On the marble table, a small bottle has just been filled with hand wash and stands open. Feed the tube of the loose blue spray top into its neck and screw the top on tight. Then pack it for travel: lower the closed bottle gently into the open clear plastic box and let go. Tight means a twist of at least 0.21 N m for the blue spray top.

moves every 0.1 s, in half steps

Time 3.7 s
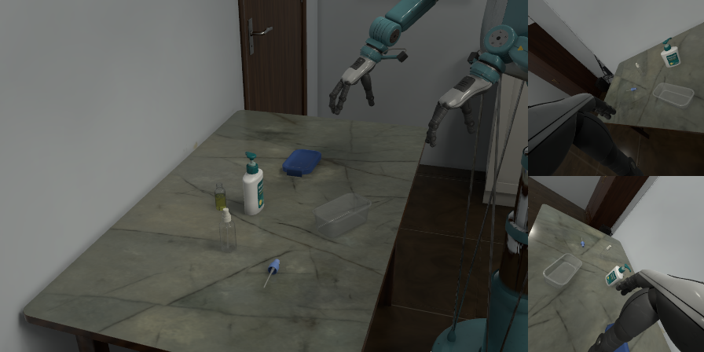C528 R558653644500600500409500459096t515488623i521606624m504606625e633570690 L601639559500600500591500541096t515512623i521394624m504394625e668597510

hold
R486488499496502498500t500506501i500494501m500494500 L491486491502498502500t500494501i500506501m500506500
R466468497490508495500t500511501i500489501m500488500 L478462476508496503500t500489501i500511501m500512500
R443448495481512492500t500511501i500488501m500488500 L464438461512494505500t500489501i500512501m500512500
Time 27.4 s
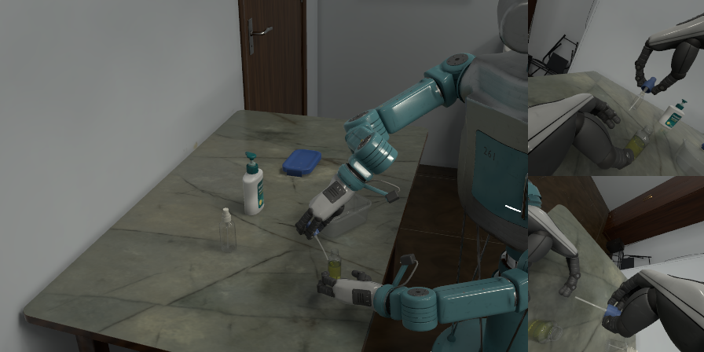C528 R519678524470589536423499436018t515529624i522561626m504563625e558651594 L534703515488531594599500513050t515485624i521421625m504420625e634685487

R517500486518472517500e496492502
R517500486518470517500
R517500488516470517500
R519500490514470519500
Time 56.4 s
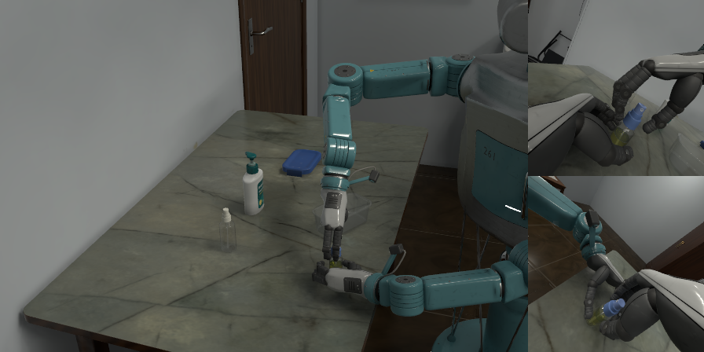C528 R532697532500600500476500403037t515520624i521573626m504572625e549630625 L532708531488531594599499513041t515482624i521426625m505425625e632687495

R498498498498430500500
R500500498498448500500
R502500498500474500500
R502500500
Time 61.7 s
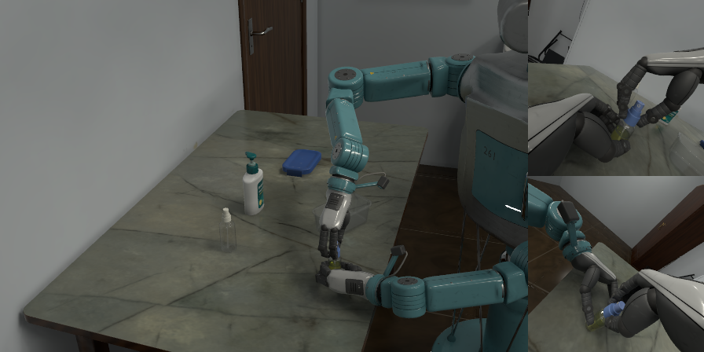C528 R532697530500600499445500417015t511530624i522561626m504560624e549632622 L532708530488531594599499513023t516471624i523434625m504433625e633687495

R498500500500530500500t508525492i499483494
R500500500500530500500t509531488i498479492m500492497
R500500500500530500500t510533486i498478490m500491496
R500500500500530500500t511530487
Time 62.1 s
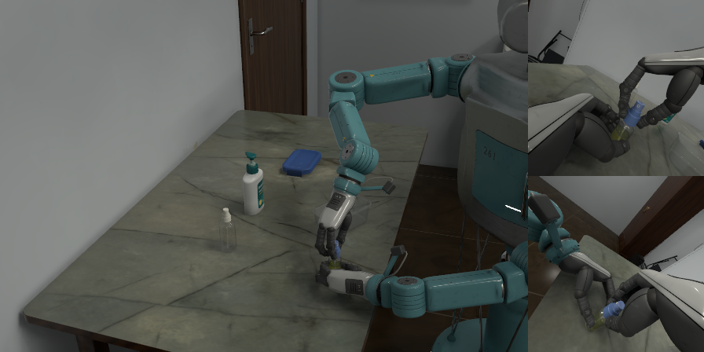C528 R532697530500600499428500431013t510532624i525560626m504559624e549633620 L532708530489531594599499512023t516471624i523434625m504433625e633687495

R500500500500528500500t511528489i495480491m500493497e500498482
R500500500500522500500t511520494i492485494m500496499
R500500500502514500500t512520493
R498500500502510500500m501496498
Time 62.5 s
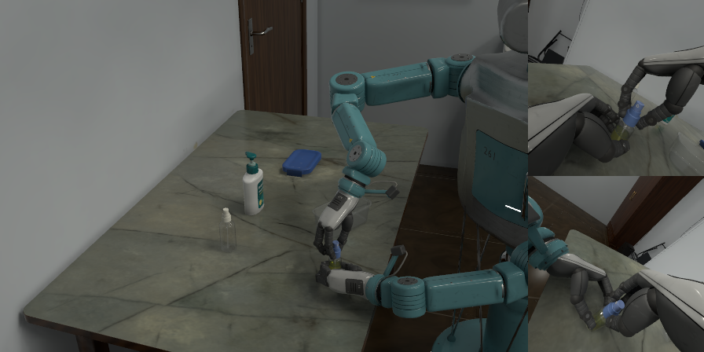C528 R532697530500600499418500443013t510532624i524561626m503558624e549633617 L533708530489531594599499512023t515471624i523434625m504433625e633687495

R498500500500510500500t513521492 Li497525490m501513495
R498500500500510500500t513520493
R500500500500512500500t514521493i496483493
R500500500500512500500t514523491i496481492
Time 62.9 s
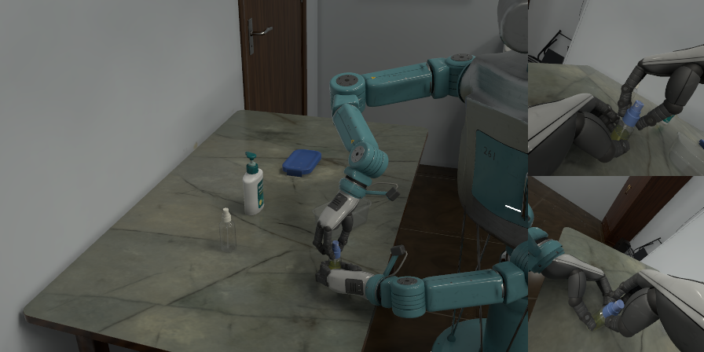C528 R532697530500600499414500449013t511531624i523561626m504558624e549634616 L533708530489531594599499512023t515471624i523434625m505433625e633687494

R500500500500512500500t514524491
R498500502500510500500t513526490i498479492m500495498
R498500500500510500500t512527489i498479491
R500500500500512500500
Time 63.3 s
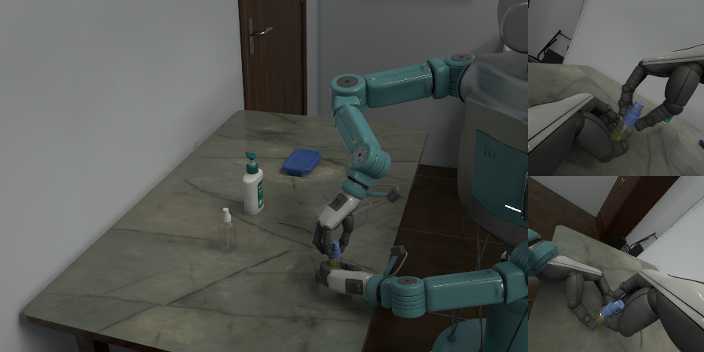C528 R532697530500600499411500455014t514531624i523561626m504558624e549634614 L533708530489531594599499512023t515471624i523434625m505433625e633687494

R500500500500512500500 Lt505468487
R500500500502512500500t512527489
R500500500502512500500
R500500500500512500500
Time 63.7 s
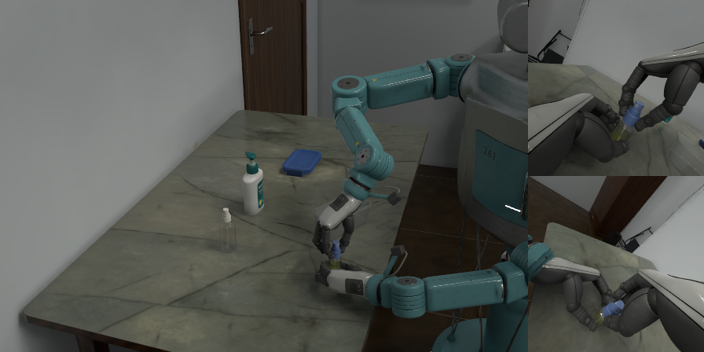C528 R532697530500600500408500462014t514531624i523561626m503558624e550635612 L533708530489531594599499512023t515471624i523434625m505432626e633687494

R498500500500510500500
R498500500500510500500t513526490
R500500500500512500500
R500500500500512500500
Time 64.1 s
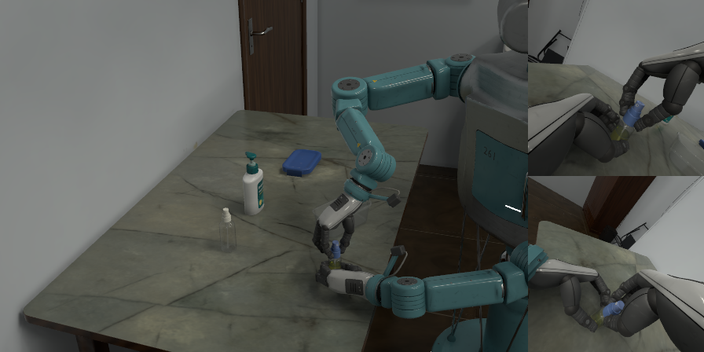C528 R532697530500600499405500468014t514531624i522561626m503558624e550635611 L533708529489531594599499512023t515471624i523434625m505432626e633687494

R500500500500512500500 Lt506468487m500514494
R498500500500512500500
R498500500500512500500
R500500500500512500500
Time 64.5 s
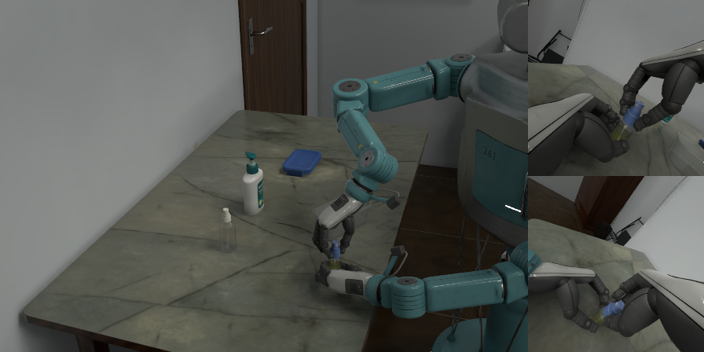C528 R532697530500600499403500475014t513531624i522561626m503558624e550636609 L533708530489531594599499512023t515471624i523433626m505432626e633687494

R500500500500498500500 L500500500500500500500
hold
Lt507468487
R500500500500502500500
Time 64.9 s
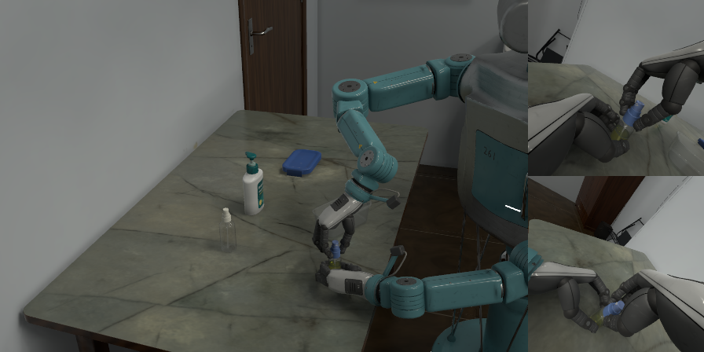C528 R532697530500600499403500474014t514531624i522561626m503559624e550636610 L533708530490531594599499511023t515471624i523433626m505432626e632687494

hold
R500500500500504500500
R500500500500512500500t514526490i497480492
R500500500500520500500
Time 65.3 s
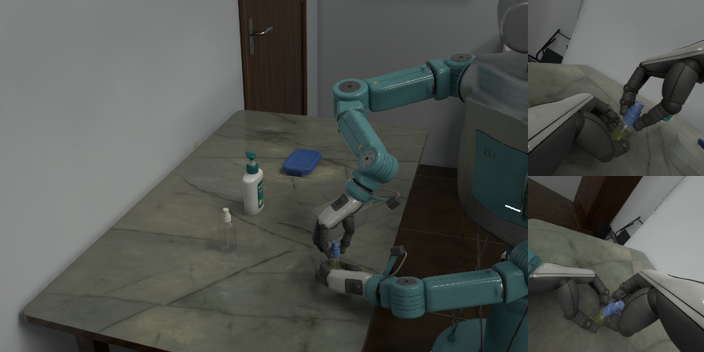C528 R532697530500600499403500475014t514531624i522561626m503559624e550636609 L533708530490531594599499511023t516471624i523433626m505432626e632687494

R500502500502526500500
R500502500502526500500i499481493
R502500500502518500500 Lt507468487i496526489
R500500502
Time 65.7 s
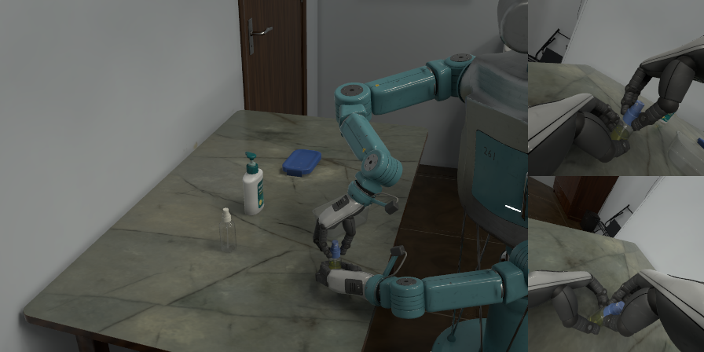C528 R532697530500600500400500491015t514530624i521561626m503559624e551637605 L533708530490531594599499511023t516471624i523433626m505432626e632687494

Rt509524491m502492497
Rt492514494i500486494m502491497 Lt505465485i503520493m500510496
R504500498500500500500t491506499i500489496 Li504517494m501507497
Rt494503499i500491496m500496498
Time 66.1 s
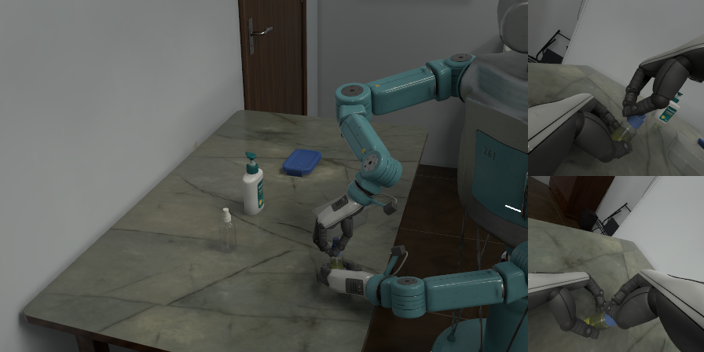C528 R531697530500600500400500494000t526548619i520553624m505557624e551637605 L533708530489531594599500511023t517475625i518437624m505437623e633687495

R505500493t492492503i501502500m500504500
R505500491t490478504i501515501m500512500 Lt504463484i501519493
Rt489473505i501519501m500515501
Rt492476503i501516501m500514501 Lt504464485i501521492m499509497
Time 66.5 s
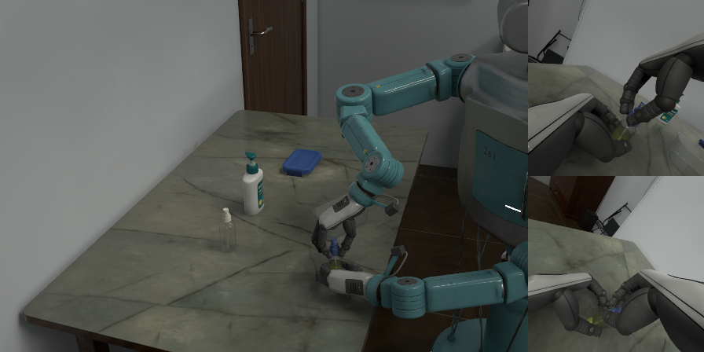C528 R532697529500600500400500493022t518530623i521566625m504568625e552637603 L533708529489531594599499512023t518473624i519435625m506435624e633687494

Rm500507501
Rt499496500i500503500m500502500
Lt502466486i499523491m500511496
Rt501501500
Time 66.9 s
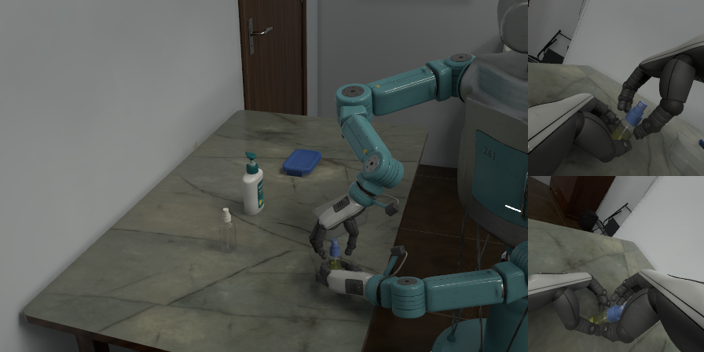C528 R532697529500600500400500493041t514518624i521574625m504575625e552637604 L533708529489531594599499512023t518473624i520435625m505434624e633687494

hold
hold
hold
R497500510500492500500t500501500
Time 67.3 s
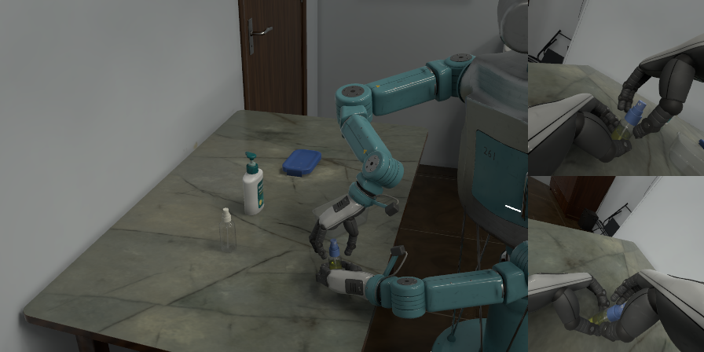C528 R532697529500600500400500493040t515519624i521574625m504575625e552637604 L533708530489531594599499512023t518473624i519435625m505435624e633687494

R495500516500478500500t501510498i500494499m500497499
R495500512500446500500t500502500i500498500m500498500e487486557
R498500504500416500500t500508499i500495500m500497500e486478573 Lt501466486m500510496
R500500502500398500500t501518495i500488497m500493498
